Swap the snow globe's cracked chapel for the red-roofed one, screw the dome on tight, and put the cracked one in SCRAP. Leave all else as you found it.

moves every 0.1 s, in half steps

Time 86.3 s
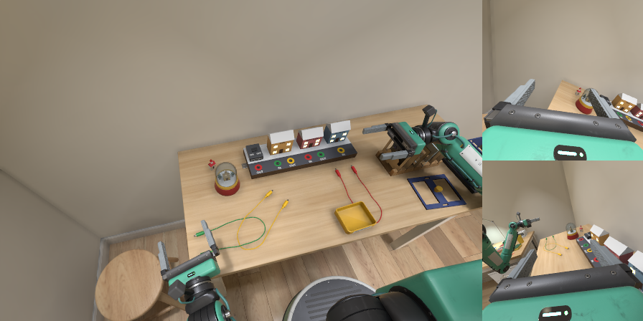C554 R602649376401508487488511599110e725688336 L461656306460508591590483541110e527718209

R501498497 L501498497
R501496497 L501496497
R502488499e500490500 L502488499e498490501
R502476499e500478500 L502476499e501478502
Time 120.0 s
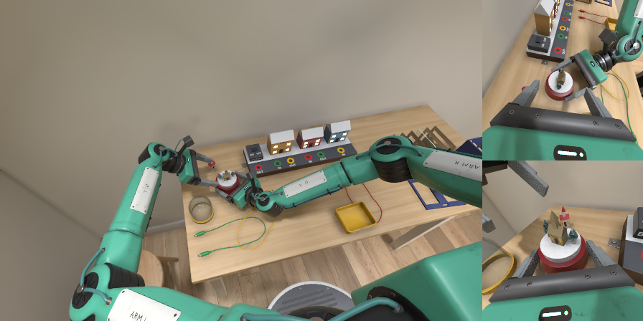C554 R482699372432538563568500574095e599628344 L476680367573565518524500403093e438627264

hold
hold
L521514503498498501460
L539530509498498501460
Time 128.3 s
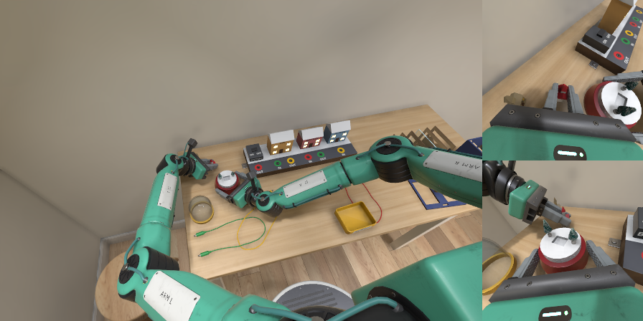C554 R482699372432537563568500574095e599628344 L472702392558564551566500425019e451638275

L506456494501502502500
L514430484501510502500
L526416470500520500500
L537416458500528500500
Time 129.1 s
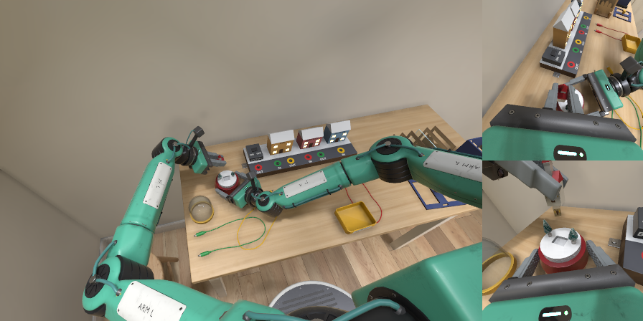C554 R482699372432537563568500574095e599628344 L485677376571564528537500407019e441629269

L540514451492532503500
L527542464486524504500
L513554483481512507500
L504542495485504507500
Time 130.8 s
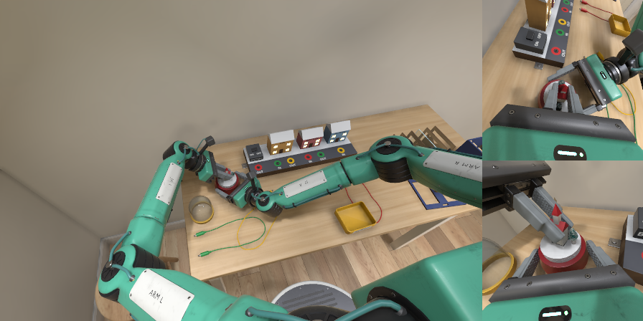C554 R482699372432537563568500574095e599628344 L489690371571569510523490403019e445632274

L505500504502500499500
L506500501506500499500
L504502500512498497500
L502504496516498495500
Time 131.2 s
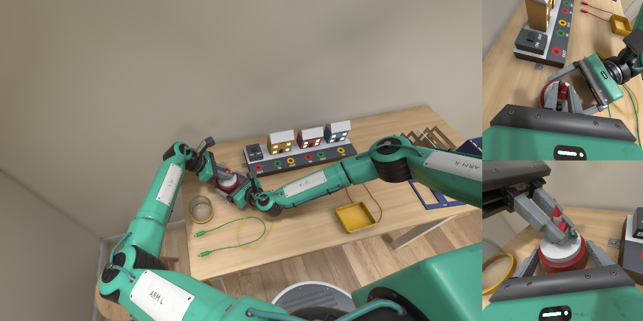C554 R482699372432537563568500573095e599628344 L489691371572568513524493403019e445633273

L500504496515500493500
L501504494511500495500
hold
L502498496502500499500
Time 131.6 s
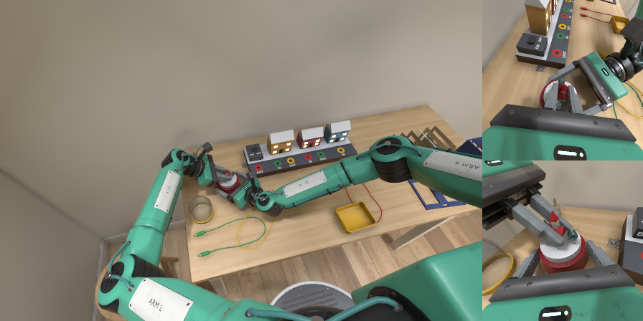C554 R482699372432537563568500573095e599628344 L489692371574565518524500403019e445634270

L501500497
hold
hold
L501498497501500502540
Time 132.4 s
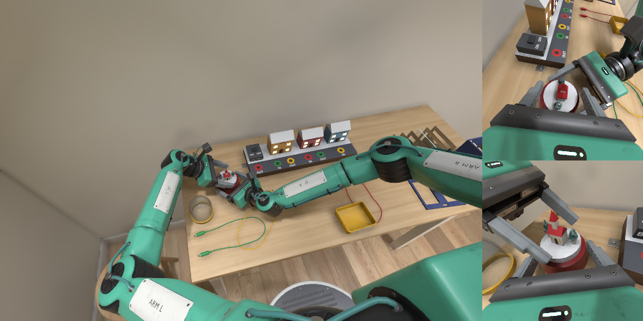C554 R482699372432537563568500573095e599628344 L489692371575564518524500403089e445635270

hold
hold
hold
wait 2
L501480497501500502500
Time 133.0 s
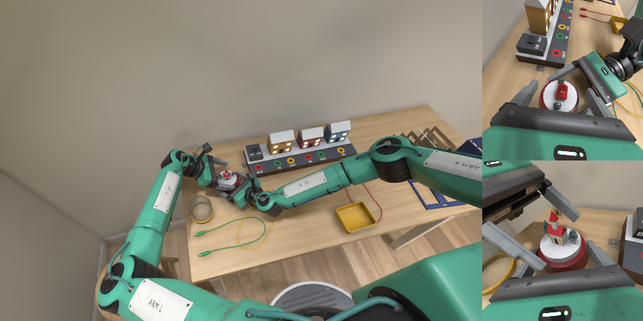C554 R482699372432537563568500573095e599628344 L489691370575564518524500403098e445635270

L500452496499498503500
L493434488497494511500
L482434476494486520500
L475450468493482526500
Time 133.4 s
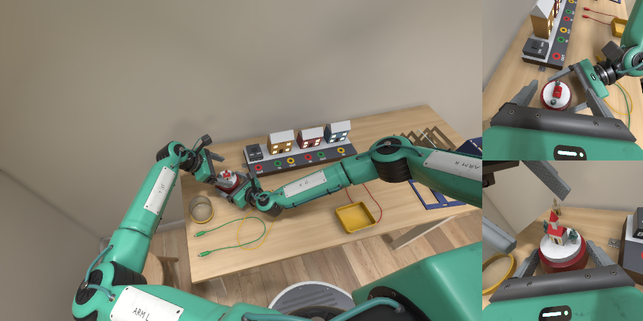C554 R482699372432537563568500573095e599628344 L486679367566572521530500405098e439628265

L473468465491480527500
L472484463489478528500
L472492463487478529500
L472498463486480527500
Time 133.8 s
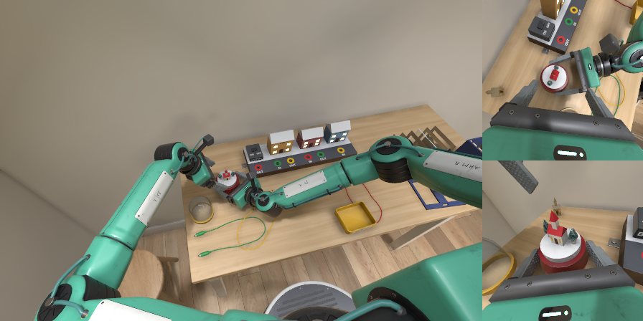C554 R482699372432537563568500573095e599628344 L480676360546585524545501410098e432619258

L471502461484480527500
L470504460484480527500
L471504461484478527500
L473504460483478525500
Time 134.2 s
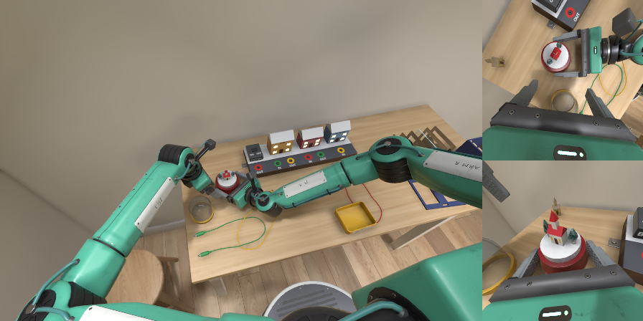C554 R482699372432537563568500573095e599628344 L473678352526595518558500418098e429614254

L472502459480480524500
L472502459480480524500
L474502458479480523500
L476502461480482522500
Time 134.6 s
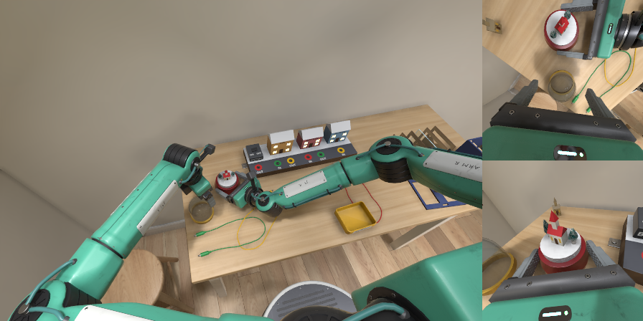C554 R482699372432537563568500574095e599628344 L467679343507600507569500428098e428612254

L483500468485484517500
L489500479489490512500
hold
hold
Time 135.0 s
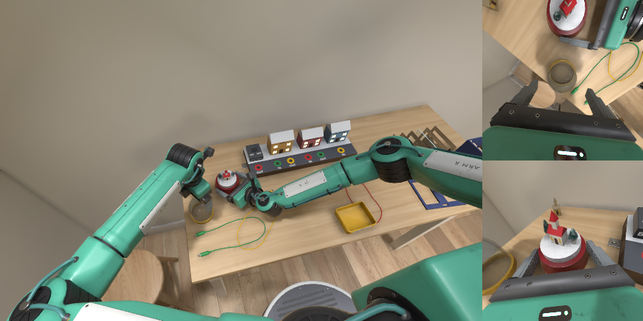C554 R482699372432537563568500574095e599628344 L464679340500600500573500432098e428611255

hold
L501508497500492500500
L501520497500484500500
L501534497500478500500
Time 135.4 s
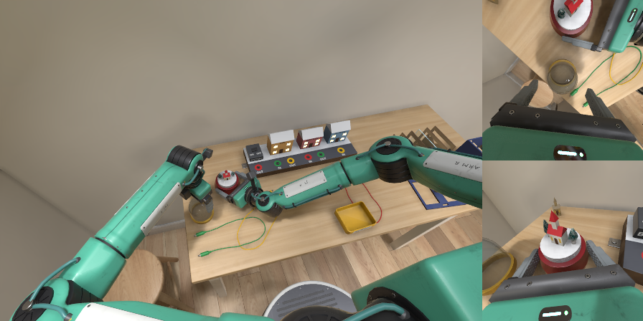C554 R482699372432537563568500574095e599628344 L464682340500600500578500437098e429612255

L502544499500474500500
L500552500500480500500
L502556499500490500500
L502548499500496500500
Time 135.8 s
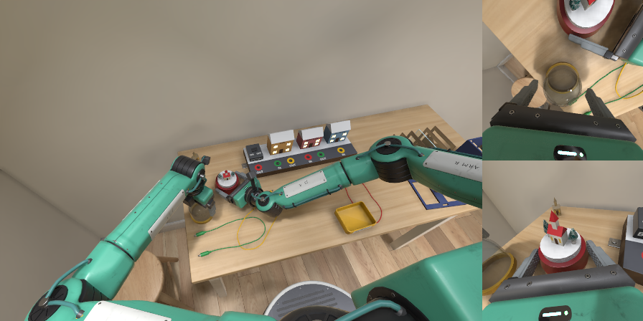C554 R482699372432537563568500574095e599628344 L464693340500600500585500447098e431617255

L502534499
L501518497
L503504498
hold
hold
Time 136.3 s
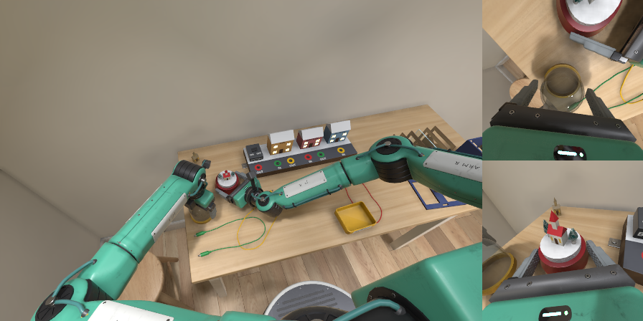C554 R482699372432537563568500574095e599628344 L464697340500600500585500447098e431619256

L502498499500500500474
hold
hold
hold
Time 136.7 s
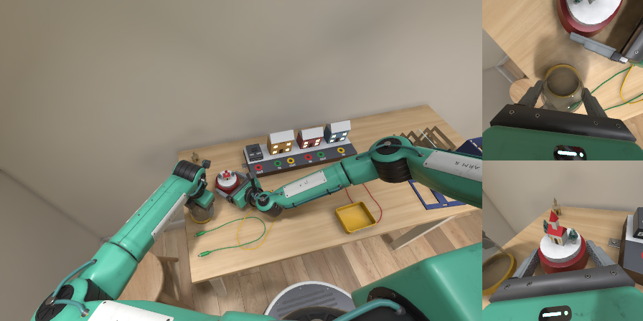C554 R482699372432537563568500574095e599628344 L464697340500600500585500447080e431619256

L502492499501498502500
L502470499500490500500
L502442499502480499490
L504418500502470499500
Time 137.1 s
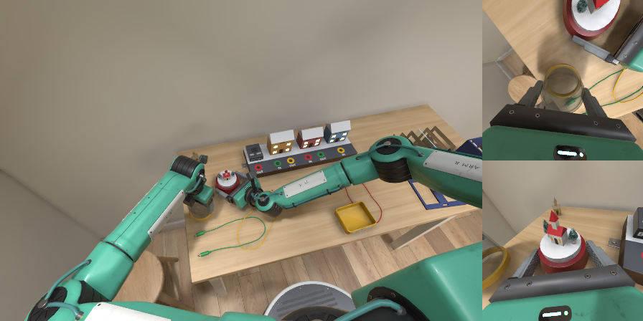C554 R482699372432537563568500574095e599628344 L464689340500600501590500456080e430617255

L504410500500464500500
L507408503500462500500
L508412505500462500500
L510418508500462500500
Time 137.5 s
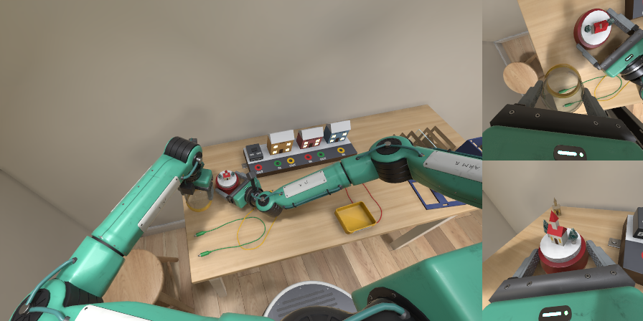C554 R482699372432537563568500574095e599628344 L465671341500600501598500483080e428612255

L513424513499462498500
L517434515499462498500
L518442522500462500500
L523454526500462500500
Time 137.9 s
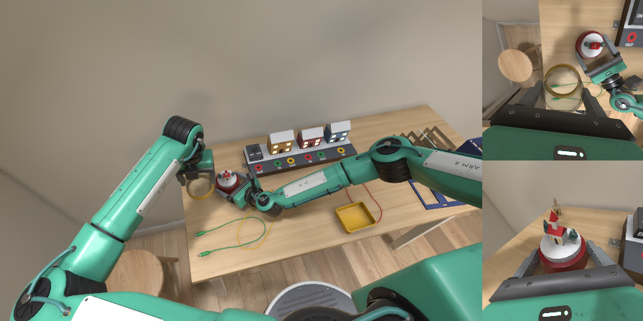C554 R482699372432537563568500574095e599628344 L467658345500600500599500511080e429610259

L527468532500462500500
L534488543500462500500
L541508550500462500500
L546526559500462500500
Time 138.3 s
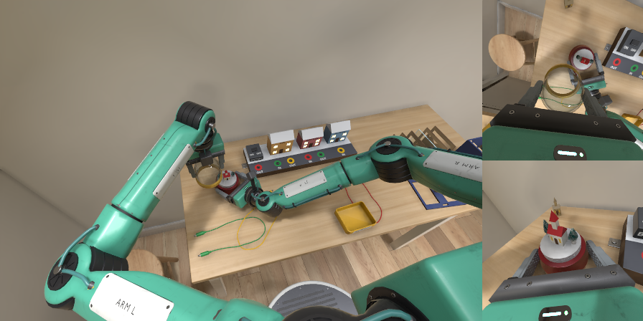C554 R482699372432537563568500574095e599628344 L475658355500600500593500538080e434614270

L549540564500462500500
L547552560500462500500
L541560550501462502500
L529570536501462502500
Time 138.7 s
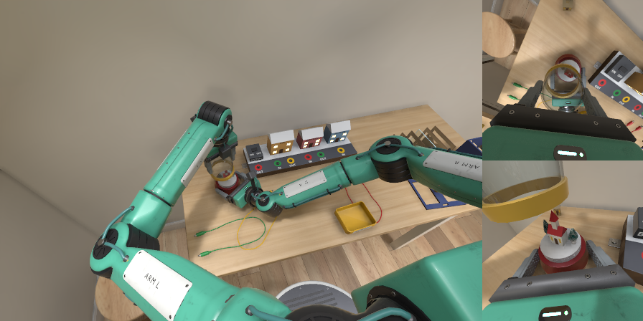C554 R482699372432537563568500574095e599628344 L483670367500600499578500562080e443622283

L521576522502464499500
L512568511502470499500
L505554504501478502500
L502528499501488502500
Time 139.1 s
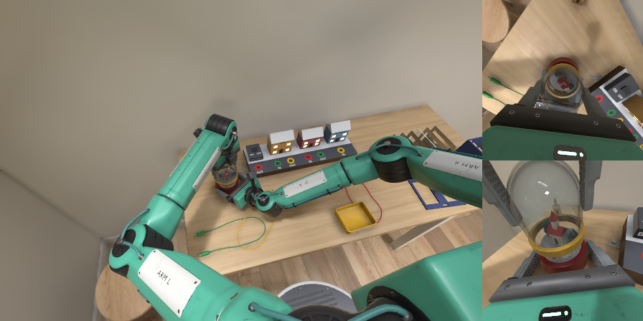C554 R482699372432537563568500574095e599628344 L485683370500600500564500577080e448629284

hold
hold
hold
L504502500
L506508501
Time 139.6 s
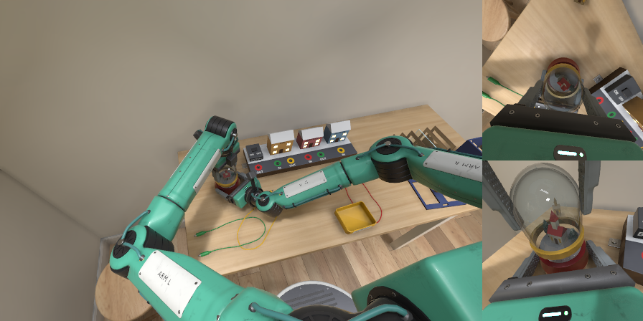C554 R482699372432537563568500574095e599628344 L485684370500600500564500577080e449629284

L507510500
L504510500
L502510499
L502510499500506500500
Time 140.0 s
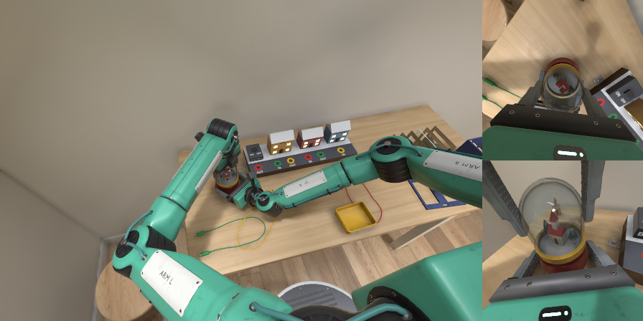C554 R482699372432537563568500574095e599628344 L486687370500600500564500577080e449630284

L502506499500546500500
L503502498500588500500
L503502498500612500500
L503502498500614500500
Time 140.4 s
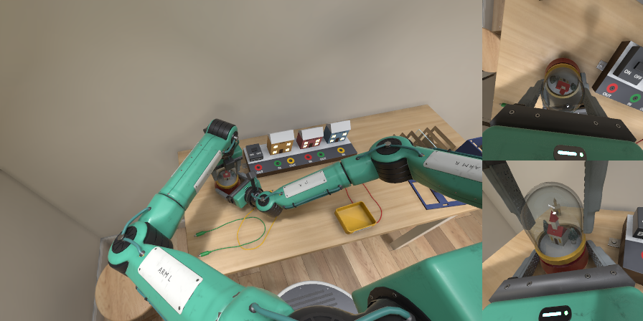C554 R482699372432537563568500573095e599628344 L486687370500600500594500535080e448627285

L504502500500614500500
L504500500500618500500
L504500500500616500500
L504500500500616500500
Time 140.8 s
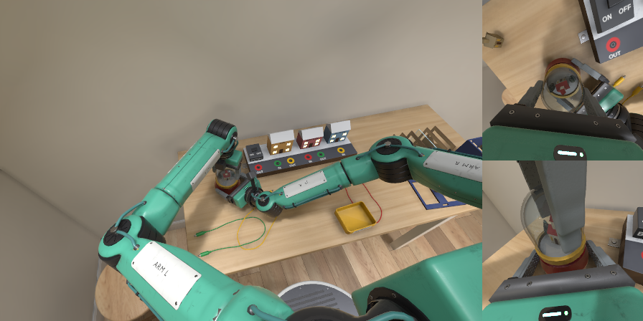C554 R482699372432537563568500573095e599629344 L485687370500600500589500454080e445622286

L504500500501614502500
L504500500501616502500
L504500500501616502500
L504500500501616502500
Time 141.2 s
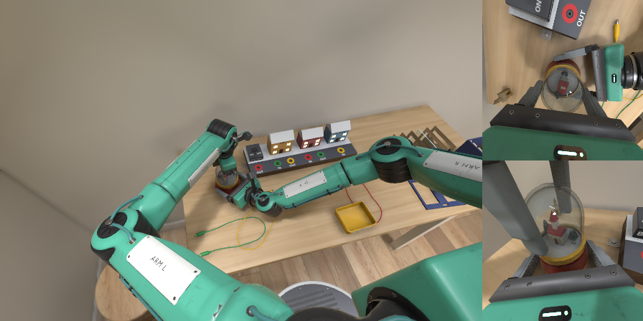C554 R482699372432537563568500573095e599629344 L485688370500600500526500403080e444617288

L506500499501616502500
L506498499501614502500
L506498499501616502500
L506498499501616502500
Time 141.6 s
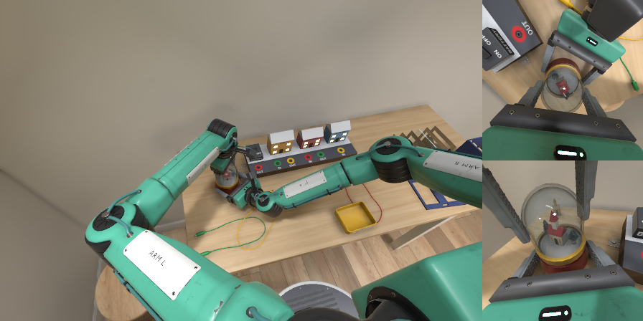C554 R482699372432537563568500573095e599629344 L485688370500600500446500416080e443613289

L504498500501616502500
L504498500500616500500
L504498500500616500500
L504498500501608502500
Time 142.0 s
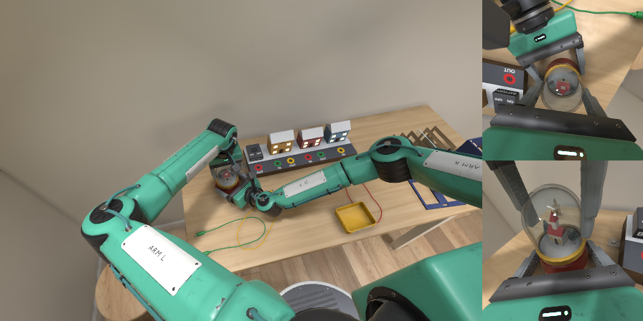C554 R482699372432538563568500573095e599628344 L485688370500600499401500483080e442610291

L506498499501570502500
hold
L503498498502506499500
hold
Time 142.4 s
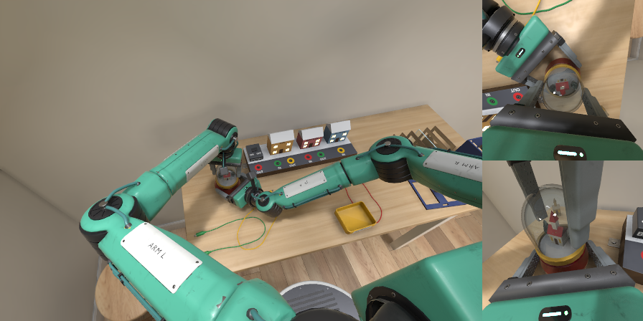C554 R482699372432537563568500573095e599628344 L486688370500600499401500514080e442609291

hold
L504498500501498502513
hold
L503498498502500499500
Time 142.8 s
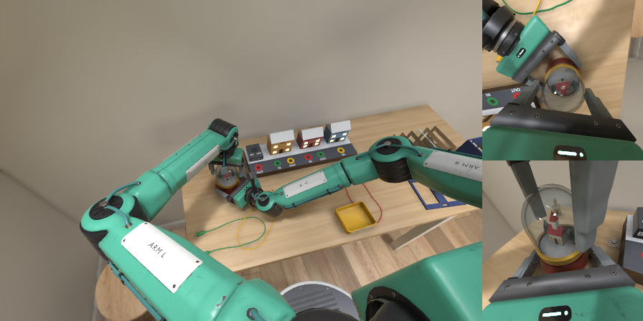C554 R482699372432537563568500573095e599629344 L486688370500600499401500514093e442609291

hold
L501498497500492500500
L502498499500454500500
L502498499500414500500
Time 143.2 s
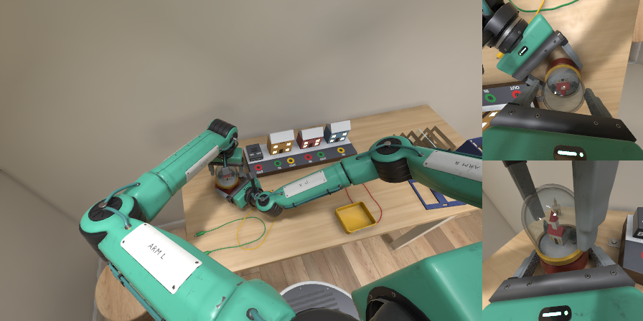C554 R482699372432537563568500574095e599628344 L486688370500600500400500501093e442609291

L502498499500394500500
L502496499500388500500
L503498498500388500500
L503498498502388499500
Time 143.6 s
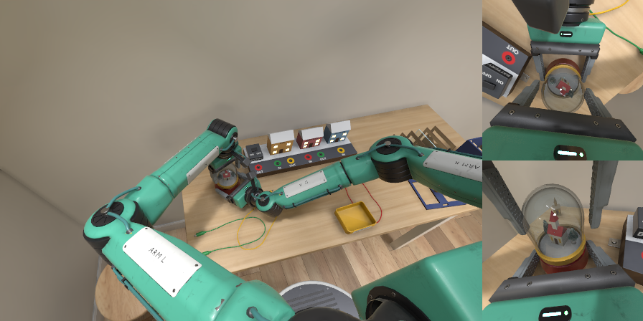C554 R482699372432537563568500574095e599628344 L486688370500600499429500430093e443613290

L502498499502386499500
L501498497500386500500
L502498499500388500500
L503498498500388500500
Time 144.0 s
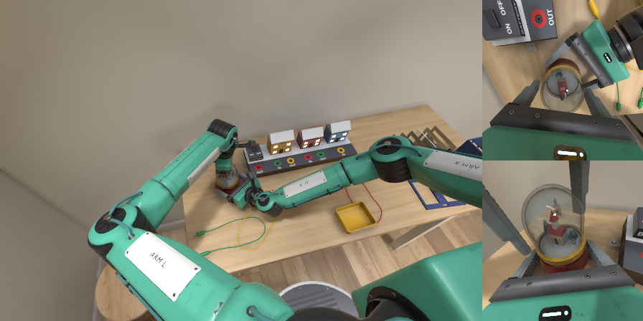C554 R482699372432537563568500574095e599628344 L486688370500600500502500400093e443616288

L503498498502388499500
L502498499502388499500
L502498499500388500500
L502498499500388500500
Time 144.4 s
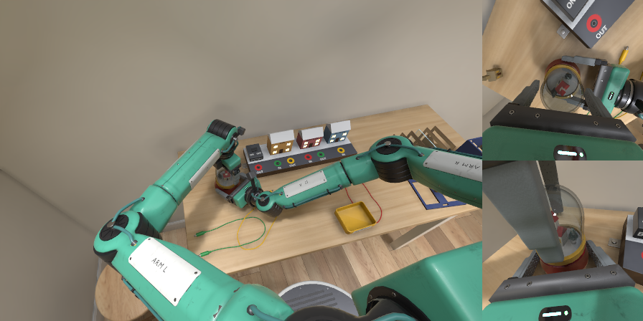C554 R482699372432537563568500574095e599628344 L486688370500600500574500433093e445620287

L501498497500388500500
L501498497502388499500
L503498498500388500500
L503498498500388500500e517530497
